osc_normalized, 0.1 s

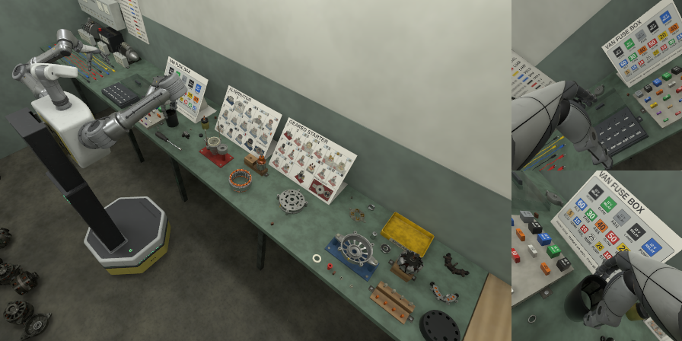R 568 -16 108, -1 0 -100, 94 33 -1, 71, tips 11 6 134, 26 92 135, 7 93 135, -11 46 60. L 433 458 304, 0 0 -100, -100 0 0, 104, tips 9 10 133, 25 -112 135, 6 -113 135, -11 -113 131. Base. Camera -186 -1386 1254, 50 42 -76, 66 -75 2

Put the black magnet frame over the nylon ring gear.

[-0.002, -0.049, 0.133, 0.004, -0.005, -0.046, -0.07, 0.000, -0.006, 0.000, 0.000, 0.000, 0.000, 0.000, 0.000, 0.000, 0.000, 0.000, 0.000, -0.003, 0.000, 0.001, 0.000, 0.000, 0.000, -1.00, 0.000, 0.000, 0.000, 0.000, 0.000, 0.000, 0.000, 0.000, 0.000, 0.000, 0.000, 0.000, 0.000, 0.000, 0.000]
